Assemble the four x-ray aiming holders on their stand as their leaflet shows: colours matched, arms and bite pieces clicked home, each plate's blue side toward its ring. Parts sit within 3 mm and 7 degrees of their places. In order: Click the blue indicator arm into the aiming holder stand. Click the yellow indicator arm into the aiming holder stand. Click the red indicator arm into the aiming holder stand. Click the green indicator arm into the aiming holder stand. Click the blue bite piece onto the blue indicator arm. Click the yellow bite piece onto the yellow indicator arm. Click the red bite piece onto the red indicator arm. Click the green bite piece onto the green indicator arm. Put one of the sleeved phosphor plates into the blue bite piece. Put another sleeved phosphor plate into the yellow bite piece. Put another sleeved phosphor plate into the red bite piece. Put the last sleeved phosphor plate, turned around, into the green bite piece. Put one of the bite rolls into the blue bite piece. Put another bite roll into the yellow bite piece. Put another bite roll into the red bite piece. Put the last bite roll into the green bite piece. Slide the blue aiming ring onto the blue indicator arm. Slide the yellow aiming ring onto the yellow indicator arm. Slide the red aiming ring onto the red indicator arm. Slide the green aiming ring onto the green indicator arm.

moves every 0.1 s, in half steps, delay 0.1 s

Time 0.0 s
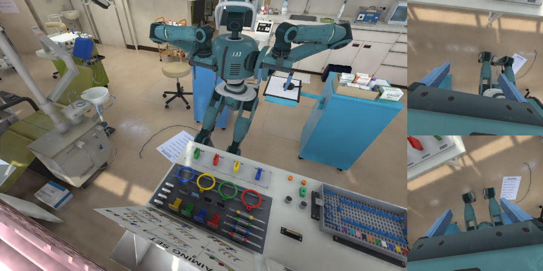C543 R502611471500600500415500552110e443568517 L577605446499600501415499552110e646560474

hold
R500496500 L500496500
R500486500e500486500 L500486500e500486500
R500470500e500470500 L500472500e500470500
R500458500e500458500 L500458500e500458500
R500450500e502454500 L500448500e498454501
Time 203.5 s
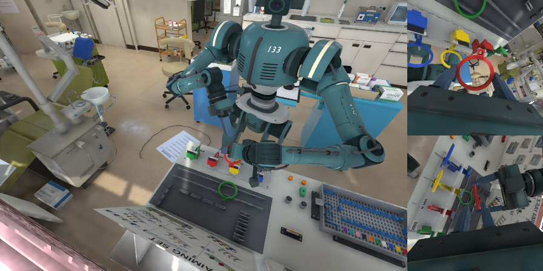C543 R525617378530579446523439424025e468611460 L529632371474571565406466499079e617604346

L497500505502500500500
hold
hold
hold
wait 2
R504510493
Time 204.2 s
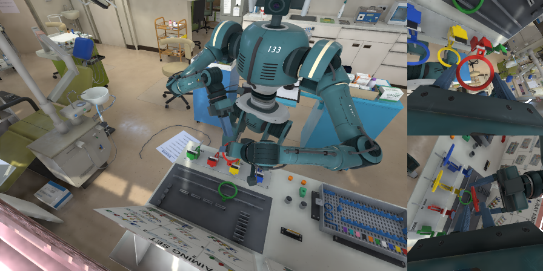C543 R525617378530579446523439424025e468611460 L528632373473570566406466498079e616604347

R508524484
R513538474
R517548467
R519554464500500502500
R519554464
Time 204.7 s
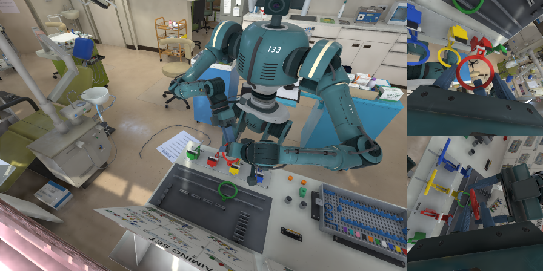C543 R528626372530579446524439424025e471614458 L528632373473570566406466498079e616604347

R516544471
R512534478
R511524482
R507520487
R504510493
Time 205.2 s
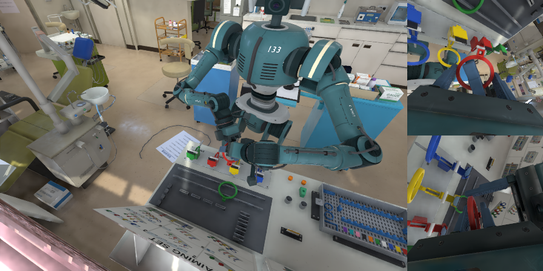C543 R531636365529579446524439424025e477617455 L528632373473570566406466498079e616604347

hold
hold
R500500500500500500476
hold
hold
hold
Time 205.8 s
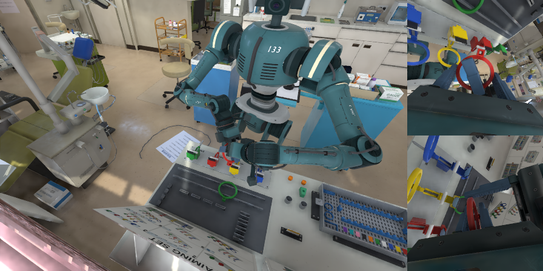C543 R532637365529579446524439424015e477618455 L528632372473570566406466498079e616604347

hold
hold
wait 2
L500500500500500500510
L500500500500500500509
hold
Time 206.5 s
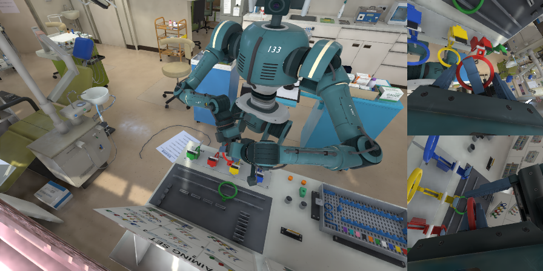C543 R532637365529579446524439424007e477618455 L528632372473570566406466498084e616604347

hold
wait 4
R499504506
R494512517
R492520533503502497500
R491524551508506492500
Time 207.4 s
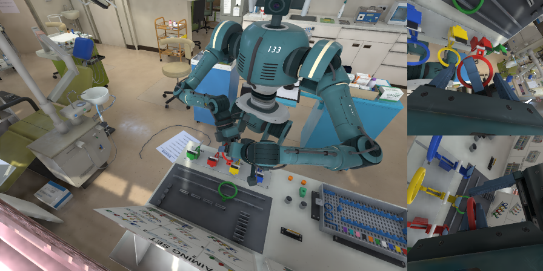C543 R531638367529579446524439424007e477618456 L528632372473570566406466498088e616604347

R496522573516514485500
R499518593524522477500e492532564
R504516608534528471500
R506520617542534465500
R505524613543534468500
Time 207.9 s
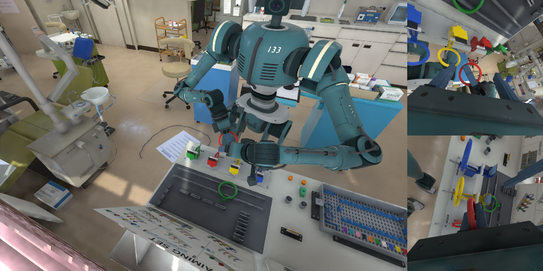C543 R531644390536583457498455411007e474625472 L528632372473570566406466498088e616605347

R505532604542532471500
R502542583539528477500
R499550560532524481500
R496552534524518486500
R493550513519514490500
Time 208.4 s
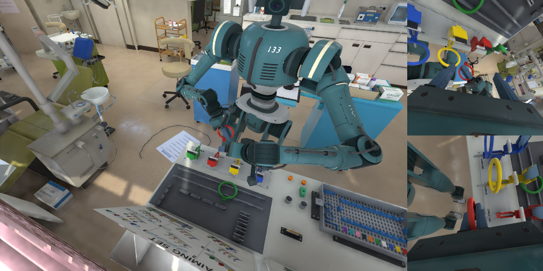C543 R531654412546585474466490406007e474630490 L528632372473570566406466498088e616604347

R494538500512510495500
R497524497507506496500
R497514497
R499508498
hold
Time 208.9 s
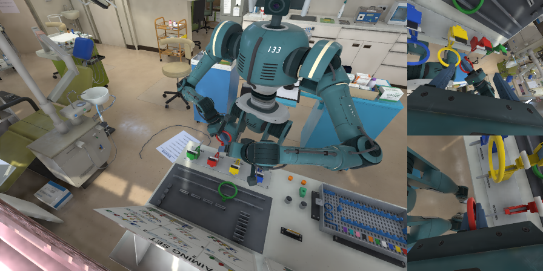C543 R530662413549584478460499408007e476632493 L528632372473570566406466498088e616604347

R500500500
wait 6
R499500498502498500500
R495500495
R494500490500498498500
R495500486
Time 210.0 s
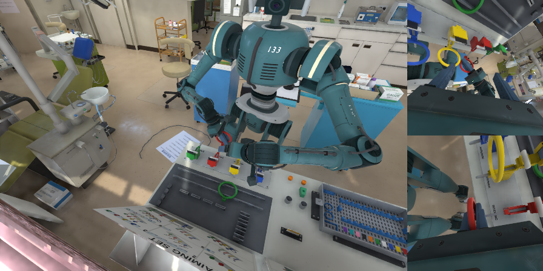C543 R530662412549585479461500408007e476632492 L528632372473570566406466498088e616604347

R496500484
R494500484
R488498472
R484500459498500501500
R485500461
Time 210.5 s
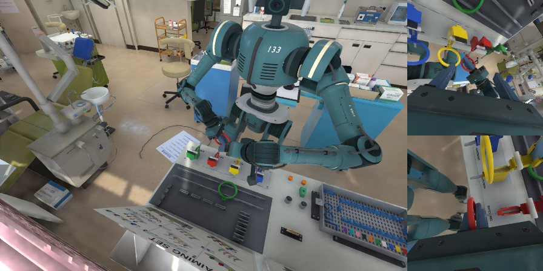C543 R528662408550584479461500408007e476631489 L528632373473570566406466498088e616604347

R487500470
R489500477
R494500484
hold
R499500498500500500518
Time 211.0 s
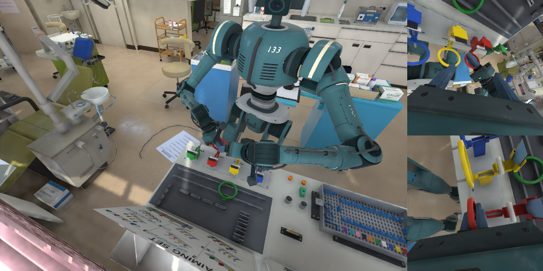C543 R524662400549584479462500408007e476631482 L528632372473570566406466498088e616604347

hold
hold
hold
hold
hold
hold
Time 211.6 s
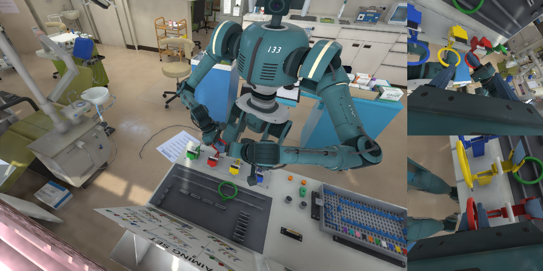C543 R524662400550584479462500408016e476630482 L528632372473570566406466498088e616604347

hold
hold
hold
R495490503 L498508491492502498500
R486476507 L498520483482504498500
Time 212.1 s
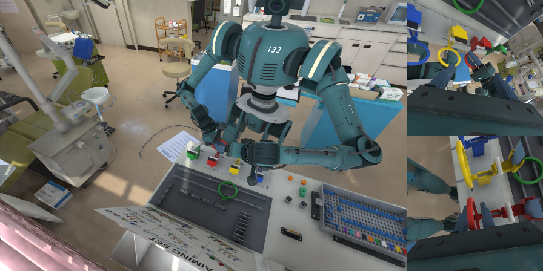C543 R524662400550584479462500408025e476630482 L528632372473570566406466498088e616604347

R475456510 L499542473466506497500
R466442514 L498564467452510494500
R462432513 L497582462436516490500e477490494
R462432511498498501500 L495592462427518488500
R469434498485488509500 L497592464429518486500
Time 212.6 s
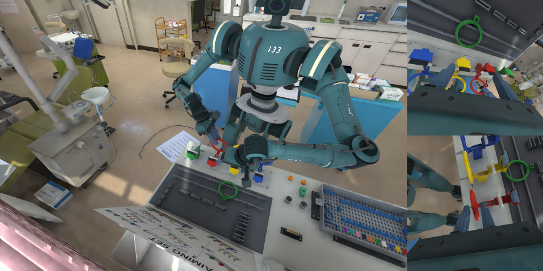C543 R516648403549584479462499408025e470626484 L527648364483593533405475521088e612603346

R475438483471478515500 L498584468438518484500
R481436468459470523500 L498566475453514488500
R486434457453464529500e487480476 L499550481469508492500
R490434450450460533500 L501534490483504496500
R492438449452462535500 L501520494491502496500
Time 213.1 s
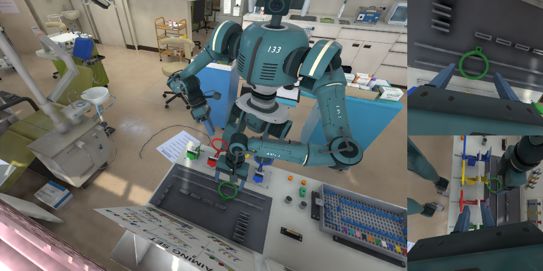C543 R511630396539584463489464407025e465619481 L526666357494599491408498539088e604606347

R491446454459468533500 L500510498494502499500
R493452461468474527500 L500506498
R497464470479484517500
R499478479487490511500
R499492489
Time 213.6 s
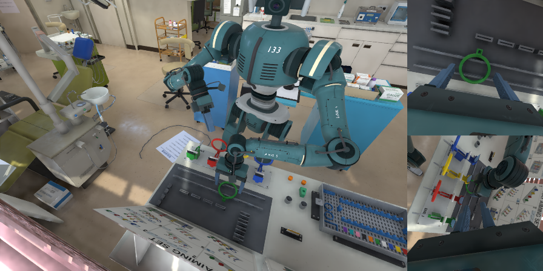C543 R509618386530579447522440423025e463613474 L526668357495599488408500540088e603607348

R499498498
hold
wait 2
L500508500
L500518500
L500526502
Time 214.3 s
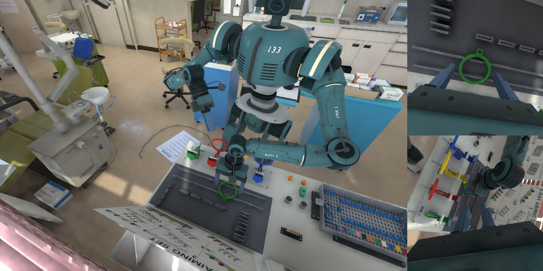C543 R509617385530579446524439424025e462612473 L527670357495599488408500540088e603607348

L498528500
L500526500
L500520502
hold
hold
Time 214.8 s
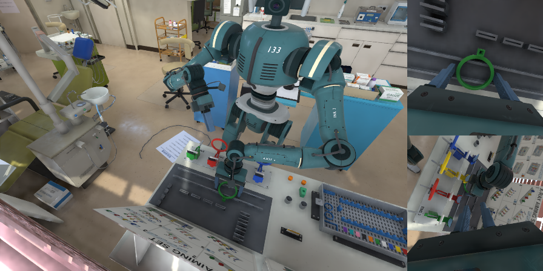C543 R509617385530579446524439424025e462612473 L526676357495599488408500540088e602610349

hold
L500500498498500500460
L500500498498500500460
L500500500500500500460
L500500502502500500490
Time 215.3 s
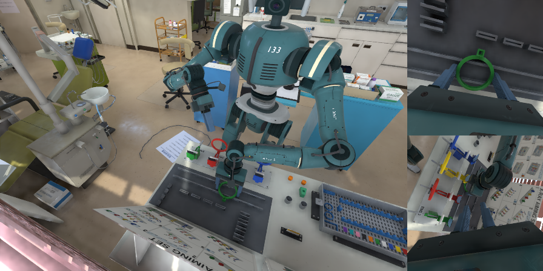C543 R509617385530579446524439424025e462612473 L526676357495599487408500540079e602610349

L500500500500500500490
L500500500500500500490
hold
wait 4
L500488500
L500472502504498501500e502484492
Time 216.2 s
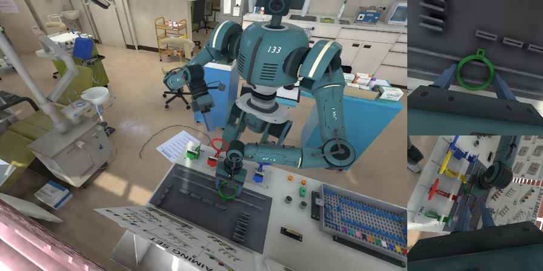C543 R509617385530579446524439424025e462612473 L526676357495599488408500540079e602610349

L498452501514496503500e509478488
R500500500 L497436503523494506500e518474486
L496418509534490511500
L490404516547486512500
L483404525555484512500
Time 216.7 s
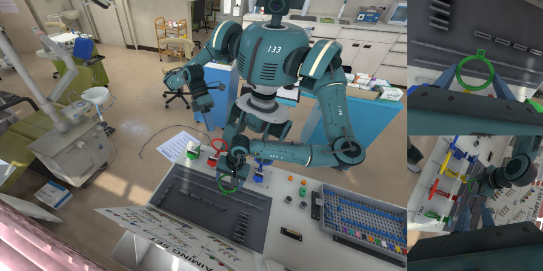C543 R509617385530579446524439424025e462612473 L526662358490599503407490535079e606605346

L475412535557486512500
L467428547555486510500
L462444559552488507500
L460460562546490505500
L462470559538492505500
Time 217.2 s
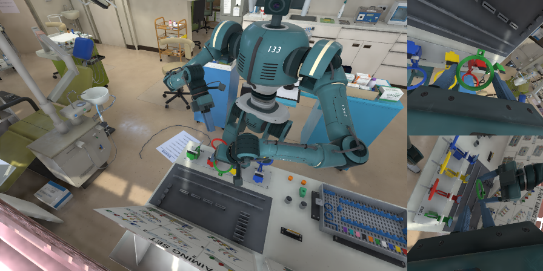C543 R509617385530579446524439424025e462612473 L519640369479585548405470512079e605604346

L472474545528494503500
L481474526518496502500
L488480514512496501500
L494486509
L499492506504500501500
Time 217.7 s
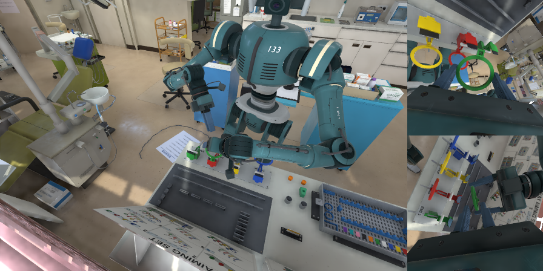C543 R509617385530579446524439424025e462612473 L512633379474571565406467499079e600607348

L500496502
L500500500
hold
hold
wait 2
R504510493
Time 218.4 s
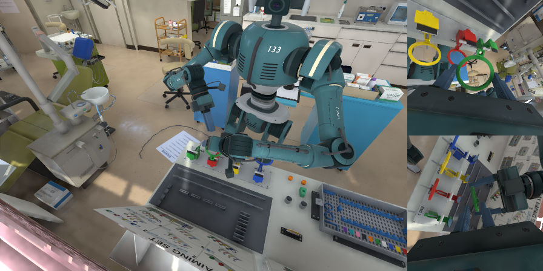C543 R509617385530579446524439424025e463612473 L512632379474570567406466498079e600608348

R508522485
R513538474502500500500
R517548467
R519554464
R521554466
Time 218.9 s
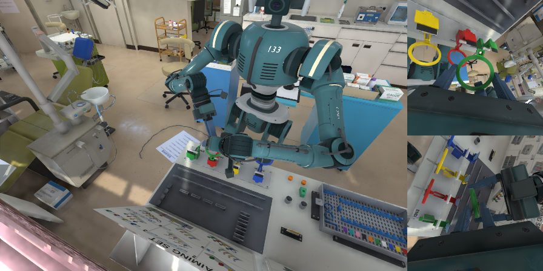C543 R511625380530579447524440424025e465614470 L512632379474570567406466498079e600608348

R518546471
R512534476
R508524484
R507518487
R504510493
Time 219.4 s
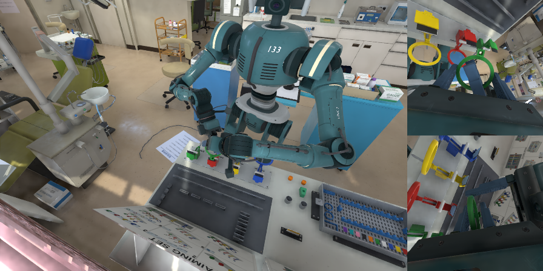C543 R515636373530579447524440424025e470618467 L512632379474570567406466498079e600608348

hold
hold
R500500500500500500476
hold
hold
